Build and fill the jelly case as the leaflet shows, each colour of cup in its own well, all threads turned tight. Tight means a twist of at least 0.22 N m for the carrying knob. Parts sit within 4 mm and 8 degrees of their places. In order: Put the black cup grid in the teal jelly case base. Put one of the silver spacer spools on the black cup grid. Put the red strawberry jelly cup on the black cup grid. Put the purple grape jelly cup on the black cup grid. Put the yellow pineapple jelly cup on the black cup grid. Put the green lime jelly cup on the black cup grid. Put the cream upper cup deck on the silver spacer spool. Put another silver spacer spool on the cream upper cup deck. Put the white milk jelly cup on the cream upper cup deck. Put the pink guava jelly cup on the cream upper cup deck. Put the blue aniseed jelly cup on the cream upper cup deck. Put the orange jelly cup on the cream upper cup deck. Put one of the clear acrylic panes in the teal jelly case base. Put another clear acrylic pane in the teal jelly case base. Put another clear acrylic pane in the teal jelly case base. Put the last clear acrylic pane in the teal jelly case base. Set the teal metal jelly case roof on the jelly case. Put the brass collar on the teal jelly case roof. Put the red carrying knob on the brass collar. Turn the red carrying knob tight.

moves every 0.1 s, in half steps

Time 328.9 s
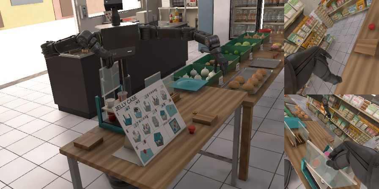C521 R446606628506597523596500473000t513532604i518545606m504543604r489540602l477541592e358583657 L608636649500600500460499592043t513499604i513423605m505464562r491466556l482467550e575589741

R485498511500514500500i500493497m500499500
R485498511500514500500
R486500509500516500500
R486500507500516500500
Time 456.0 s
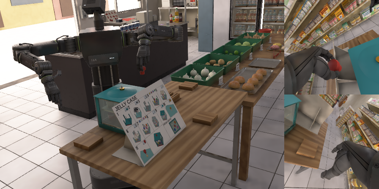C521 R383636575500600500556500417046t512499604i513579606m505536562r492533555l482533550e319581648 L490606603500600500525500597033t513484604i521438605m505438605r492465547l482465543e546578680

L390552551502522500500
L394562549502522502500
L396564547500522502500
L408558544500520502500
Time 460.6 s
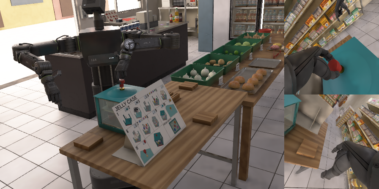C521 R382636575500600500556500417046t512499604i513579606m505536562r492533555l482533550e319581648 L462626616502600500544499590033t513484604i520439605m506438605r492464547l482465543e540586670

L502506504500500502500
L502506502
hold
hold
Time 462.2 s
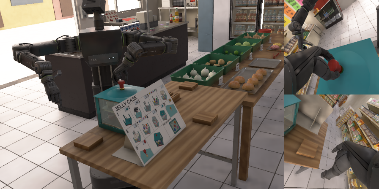C521 R383636575500600500556500417046t512499604i513579606m505536562r492533555l482533550e319581648 L462627616501600501600500496038t513486605i520436606m506435605r492464547l482465543e536591665

Lt500505500i500495500m500495500r500501501l500500501
Lt500504500m500496500r500500503l501502502
Lm500498500r500501503l500501504
Lr500503504l500501503
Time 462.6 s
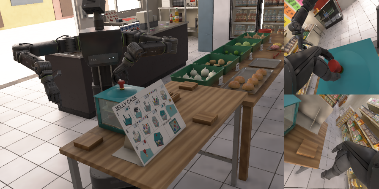C521 R382636575500600500556500417046t512499604i513579606m505536562r492533555l482533550e319581648 L462627616501600501600499496046t513490605i520431606m506431605r492465550l482467546e536591665

L502498500r500502505
L505496486l500500501
L509494468r500499503l501500503e487494485
L516496461498500502500r500500501l500500501e487482483
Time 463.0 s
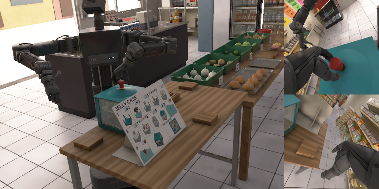C521 R382636575500600500556500417046t512499604i513579606m505536562r492533555l482533550e319581648 L463627613500600501600500496046t513490605i520431606m506431605r492466555l482467549e535591664

L520498463r500500501l500500502e489478485
L517498477e494486494
Le494494494
hold
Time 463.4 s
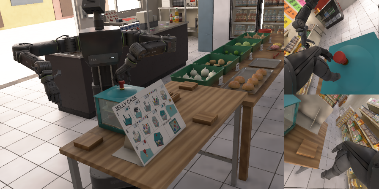C521 R382636575500600500556500417046t512499604i513579606m505536562r492533555l482533550e319581648 L465627608500600500600500496046t513490605i520431606m506431605r492466555l482467550e534588663

L502500502
hold
hold
L497498532500492500500
L493498558500486500500
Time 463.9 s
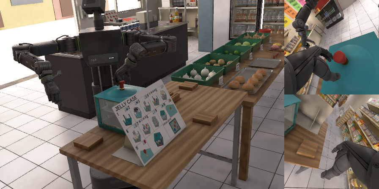C521 R382636575500600500556500417046t512499604i513579606m505536562r492533555l482533550e319581648 L465627609500600500600500497046t513490605i520431606m506431605r492466555l482467550e534588664

L496498556500486500500
Li501502500
Li501504500
Li501504500
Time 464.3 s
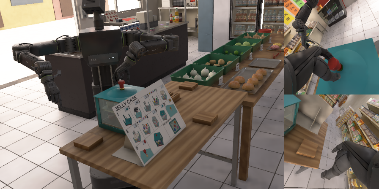C521 R382636575500600500556500417046t512499604i513579606m505536562r492533555l482533550e319581648 L464627616500600500600500504048t513490605i520429606m505429606r492466555l482467550e538588668

Li500504500
Li500504499m500503499
L505500520500496500500i500505499
L508500548500488500500m500503499
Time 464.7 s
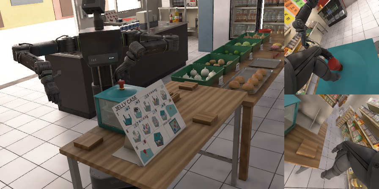C521 R382636575500600500556500417046t512499604i513579606m505536562r492533555l482533550e319581648 L464627616500600500600500504048t513490605i520430605m505429605r492466555l482467550e539588668

L493498558500482500500m500504500e525486531
Re502502498 L462498540500478500500e502486502
L454498500500478500500i499498501m500505500
L472500457500478500500m500499500
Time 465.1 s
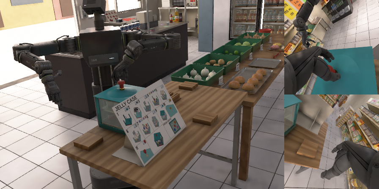C521 R383636575500600500556500417046t512499604i513579606m505536562r492533555l482533550e319581648 L460627623500600500599500516044t513490605i520434605m505433605r492466555l482467550e540586671

L496500444500482500500
L508500462500488500500i500499500
Lt497498500
Lt495496500
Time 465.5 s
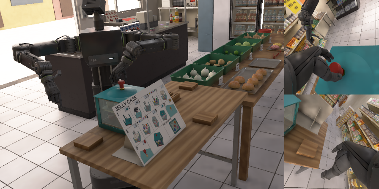C521 R383636575500600500556500417046t512499604i513579606m505536562r492533555l482533550e319581648 L460627615500600501597499524049t515493605i520431605m505431605r492466555l482467550e538586668

Lt496495500
Lt496495500
L498500496
L501500470500494500500t496494499
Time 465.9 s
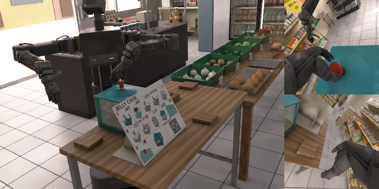C521 R383636575500600500556500417046t512499604i513579606m505536562r492533555l482533550e319581648 L460627615500600500597500525049t514493605i520431605m505431605r492466555l482467550e538586668

L508500448500490500500t496493499
L536500460500486500500t496492499
L558500493500484500500t499495500e529496533
L544498536498484500500t502501500
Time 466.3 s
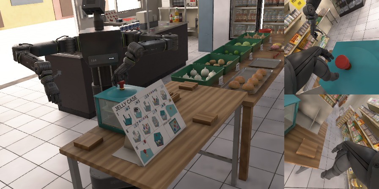C521 R382637574500600500556500417046t512499604i513579606m505536562r492533555l482533550e319581648 L464627609500600501595499531042t510486604i520431605m505431605r492466555l482467550e538587668

L507496568498484500500t502503501
L480498587500484500500
L466500587500484500500t501502500
L450500552502484500500i501508500
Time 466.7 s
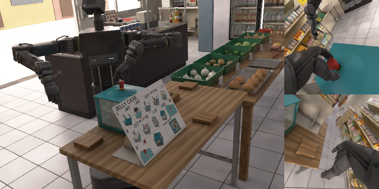C521 R382636574500600500556500417046t512499604i513579606m505536562r492533555l482533550e319581648 L463627620500600500591500541050t512489605i520429605m505425606r492466555l482467550e544585675

L438500505500484500500m501508500
L464500460502486502500i500501500m500503500
L503500436500486500500i500499500e481498473
L531500423500484500500m500499500e489500485
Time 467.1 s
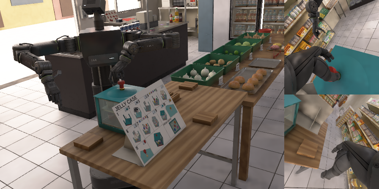C521 R382636575500600500556500417046t512499604i513579606m505536562r492533555l482533550e319581648 L457627617500600501587500549046t515491604i520432605m505432605r492466555l482467550e540585670

L543500428498484500500e492500490
L560500463498484500500t493493500e513502519
L566500509500484500500t495492500e536500548
L534500550500484500500t499497500e536498550
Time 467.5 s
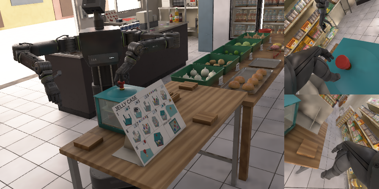C521 R382637574500600500556500417046t512499604i513579606m505536562r492533555l482533550e319581648 L466627609500600501582500557046t512490604i520431605m505431605r492466555l482467550e541585672

L487498569498484500500t501500500e521494529
L457498578500484500500e508492510
L445498576500484500500
L436500535502486500500i501508500
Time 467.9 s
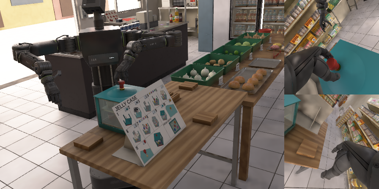C521 R382636574500600500556500417046t512499604i513579606m505536562r492533555l482533550e319581648 L462627620500600500575500566050t513490604i520429605m505424606r492466555l482467550e544583676

L439500487500486500500m501508499
L476500451500486500500i500501500
L523500439500484500500m500501500
L555500436500484500500
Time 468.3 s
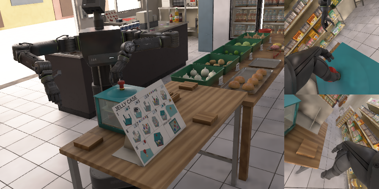C521 R382636575500600500556500417046t512499604i513579606m505536562r492533555l482533550e319581648 L457627616500600501569499572046t515491604i520432605m505432605r492466555l482467550e539583669

L565498443498484500500
L569498481498484500500t492493500
L561500527500484500500t494492500e540496556
L518500555500484500500t499497500e528496539
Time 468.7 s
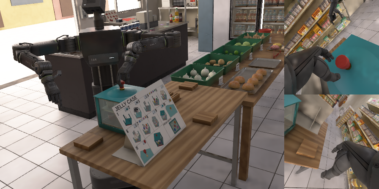C521 R383636574500600500556500417046t512499604i513579606m505536562r492533555l482533550e319581648 L468627611500600501562499578045t512490604i520432605m505432605r492466555l482467550e543584674

L469498563500484500500t501500500e500490502
L435498561500484500500e483496473
L425500557500484500500e474498461
L429500519500486500500i502508500e456498444
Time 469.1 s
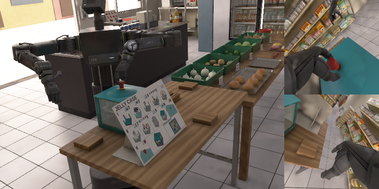C521 R382636574500600500556500417046t512499604i513579606m505536562r492533555l482533550e319581648 L461627620500600500554500584050t512490604i520429605m505425606r492466555l482467550e542583673

L445500472500486500500m501507499
L490498448500484500500i500501500
L538500448500484500500i499499500
L570500453m500499500
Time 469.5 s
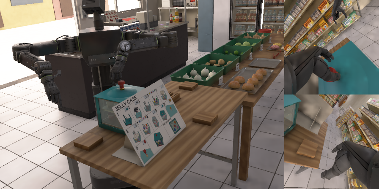C521 R382636575500600500556500417046t512499604i513579606m505536562r492533555l482533550e319581648 L457627614500600501546499589046t514490604i520432605m506432605r492466555l482467550e537583667

L580498461i500499500
L574500495t492494500
L554500536t493491500
L506500556t499497500
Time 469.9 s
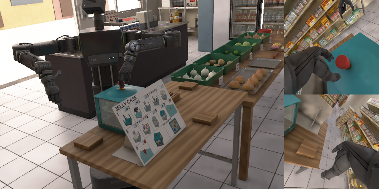C521 R383636575500600500556500417046t512499604i513579606m505536562r492533555l482533550e319581648 L469627612500600500544500590046t512490604i520431605m506431605r492466555l482467550e543583674

L458498554t501500500e492492490
L428498551
L424500547
L449500522i501509500m500504500
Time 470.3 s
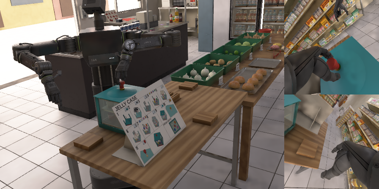C521 R383636574500600500556500417046t512499604i513579606m505536562r492533555l482533550e319581648 L461627620500600500543500590051t512490604i520429605m505424605r492466555l482467550e541582671

L483500487i500504500m501508500
L503498474i500501500m500505500
Li500499500m500501500
L504500492
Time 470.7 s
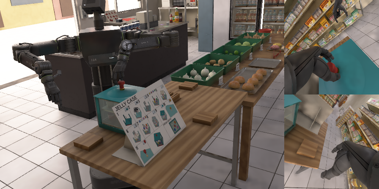C521 R382636575500600500556500417046t512499604i513579606m505536562r492533555l482533550e319581648 L459627618500600500544500590045t513490604i520432605m505432605r492466555l482467550e539583669

hold
hold
hold
hold
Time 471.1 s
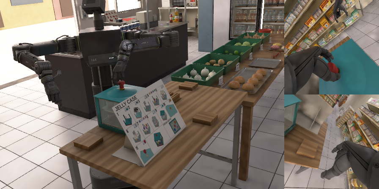C521 R382636575500600500556500417046t512499604i513579606m505536562r492533555l482533550e319581648 L458627618500600500544500590046t513490604i520432605m505432605r492466555l482467550e539583669

L478500493
L465500482
L491500478
L535498474
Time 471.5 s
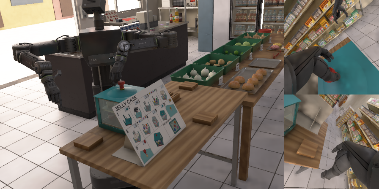C521 R382636575500600500556500417046t512499604i513579606m505536562r492533555l482533550e319581648 L455627615500600500544499590046t513490604i520432605m505432605r492466555l482467550e536583665

L570498467
L580498463
L576500495t492494500e538500550
L556500537t493491500e538496556
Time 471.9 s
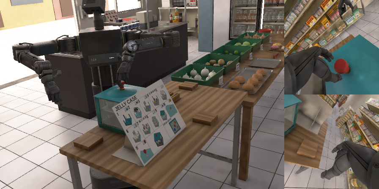C521 R383636575500600500556500417046t512499604i513579606m505536562r492533555l482533550e319581648 L467627611500600500544500590048t514492604i520432605m505432605r492466555l482467550e541583672

L506500556t498497500e519496529
L458498554t501500500e492494490
L428498549e474496461
L420500547
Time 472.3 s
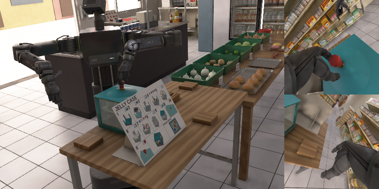C521 R383636575500600500556500417046t512499604i513579606m505536562r492533555l482533550e319581648 L464627618500600500543500590051t512490604i519424605m505428606r492466555l482467550e542582673

L427500513i501509500
L447500470i500504500m501508499
L496498448i500501500
L542500452i500499500m500501500
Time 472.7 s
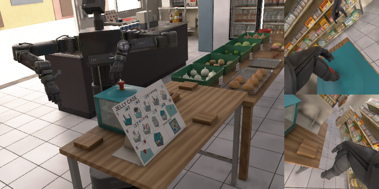C521 R382636575500600500556500417046t512499604i513579606m505536562r492533555l482533550e319581648 L455627617501600500544499590045t513490604i520433605m505432605r492466555l482467550e536583665

L572500455m500499500
L580498461
L574500497t492494500
L554500538t494491500
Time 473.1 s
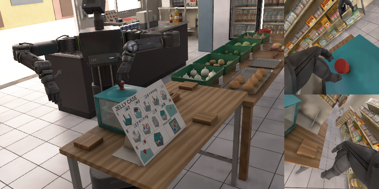C521 R382636575500600500556500417046t512499604i513579606m505536562r492533555l482533550e319581648 L467627611500600500544500590048t513492604i520432605m505432605r492466555l482467550e541583672

L506500556t498497500e519496529
L458498552t501500500e491490488
L428498549
L420500547
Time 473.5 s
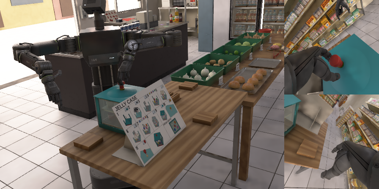C521 R383636575500600500556500417046t512499604i513579606m505536562r492533555l482533550e319581648 L464628618500600500543500590051t512490604i519425605m505428605r492466555l482467550e542583673

L427500513i502508501
L447500470m501508500
L496498448i500501500m500503500
L542500452
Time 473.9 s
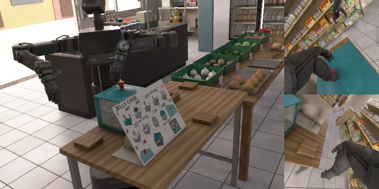C521 R382636575500600500556500417046t512499604i513579606m505536562r492533555l482533550e319581648 L455628617501600500544499590045t513490604i520432606m506432605r492466555l482467550e536583665

L572500455m500499500
L578500461i500499500
L570500493t493494500
L549500532t494491500
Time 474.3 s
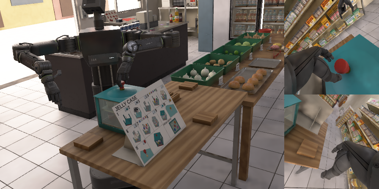C521 R383636575500600500556500417046t512499604i513579606m505536562r492533555l482533550e319581648 L467628610500600500544500590048t514492604i520432605m505431605r492466555l482467550e541584671

L502500552t498497500
L460498552t500499500e492496490
L434498549t501501500e476494465
L426500545e468490457
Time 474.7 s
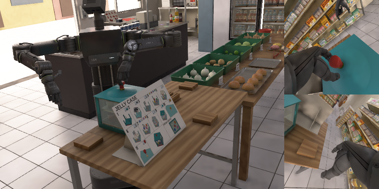C521 R383636575500600500556500417046t512499604i513579606m505536562r492533555l482533550e319581648 L464628618500600500544500590049t512489604i520426605m505429605r492466555l482467550e542583673

L435500513i500506500m500503500
L455500476m500506500
L500498456i500501500
L540500458
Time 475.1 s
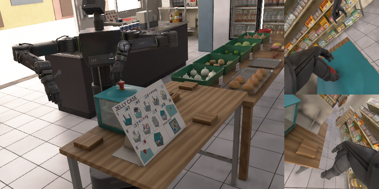C521 R382636575500600500556500417046t512499604i513579606m505536562r492533555l482533550e319581648 L455628617501600500544500590046t512490604i520432605m505432605r492466555l482467550e536582666

L568500459
L574498463i500499500m500499500
L564498493t495495500
L545500530t496494500
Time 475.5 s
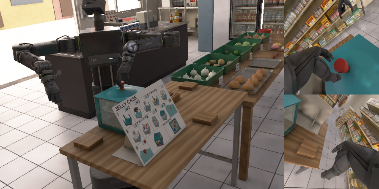C521 R383636575500600500556500417046t512499604i513579606m505536562r492533555l482533550e319581648 L466628611500600500544500590048t513492604i520431605m505431605r492466555l482467550e541583672

L502500548t499498500
L460498548t501500500
L434498545t501500500e478496465
L430500547i501503500e472490461
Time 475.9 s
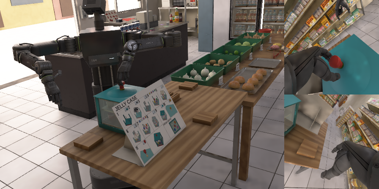C521 R383636575500600500556500417046t512499604i513579606m505536562r492533555l482533550e319581648 L464628618500600500543500590049t512490604i519426605m504429606r492466555l482467550e542584673

L448500542i501506500m501502500e477492471
Lm502506499
Li500501500m501505499
Lm500501500
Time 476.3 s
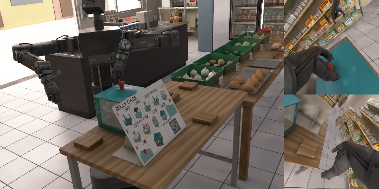C521 R382636575500600500556500417046t512499604i513579606m505536562r492533555l482533550e319581648 L457628623501600500544500590045t512490604i520432605m506432605r492466555l482467550e539582669

Li500499500
hold
hold
L487498477
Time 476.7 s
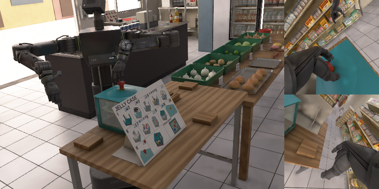C521 R382636575500600500556500417046t512499604i513579606m505536562r492533555l482533550e319581648 L457628623500600500544500590046t512490604i520431605m505431605r492466555l482467550e539582669

L480498453
L504500446
L540500458
L563500481
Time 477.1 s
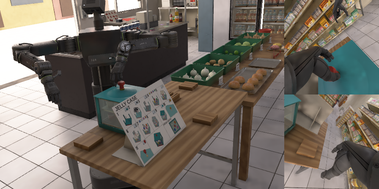C521 R382636574500600500556500417046t512499604i513579606m505536562r492533555l482533550e319581648 L457628615500600501544499590046t514490604i520431605m505431605r492466555l482467550e537583667

L564498499
L546498504t494498500
hold
Lt500499500
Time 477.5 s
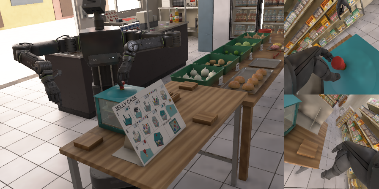C521 R383636575500600500556500417046t512499604i513579606m505536562r492533555l482533550e319581648 L466628614500600500544500590046t512490605i520431605m505431605r492466555l482467550e542583673

Lt501500500
hold
hold
L488500509t500499500i500501500
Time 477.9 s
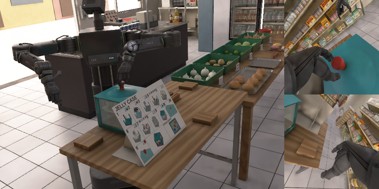C521 R382636575500600500556500417046t512499604i513579606m505536562r492533555l482533550e319581648 L466628614500600500544500590046t513490605i520431605m505431605r492466555l482467550e542583673

L475500515t500492499i500504500m500504499r500500499
L475500513t500498500i500502500m500502500r499500500
L486498509t500496500i500505500m500505500
Lt500496500i500505500m500504500r500500501
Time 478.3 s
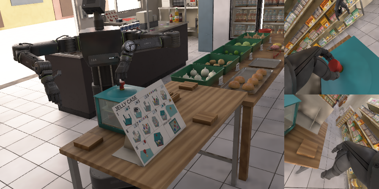C521 R382636575500600500556500417046t512499604i513579606m505536562r492533555l482533550e319581648 L462628616500600500544500590039t513486604i520434605m505434605r491466555l482467550e540584671

Lt500496500i500505500m500505500
Lt500501500i500502500m500500501
Lt501489498i499506499m500506498r500500499l501500499
Lt502477494i498512498m499512496r500500497l501500498
L502500502500502500500t503468489i498516496m499516494
L502498502500514500500r500500497l500500498
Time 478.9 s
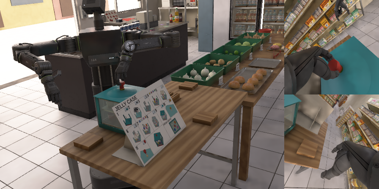C521 R382636575500600500556500417046t512499604i513579606m505536562r492533555l482533550e319581648 L462628616500600500544500590032t513482604i520438605m505438605r492466553l482467548e540583671

L502498502500526500500t503469488i498518495m500517494l500500498
L502498502500536502500t503469489r500500498
L500498502500540502500t502469489r500500498l501499498e508496510
L500498502500542500500
